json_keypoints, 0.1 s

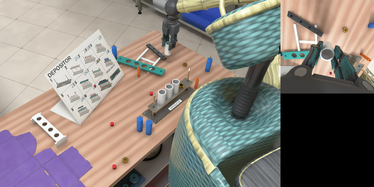R 822 -277 165, 2 -1 -100, -95 -32 -2, 35. Base. Camera -257 457 1106, 62 -32 -72, -45 -90 2
{"arm": {"points": [819.9, -275.8, 284.8, 848.7, -267.7, 165.3, 796.1, -285.5, 164.3]}, "base": [0.0, 0.0, 0.000]}

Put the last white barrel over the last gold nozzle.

{"arm": {"points": [768.2, -264.8, 297.3, 779.0, -262.0, 177.4, 759.9, -268.5, 177.3]}}
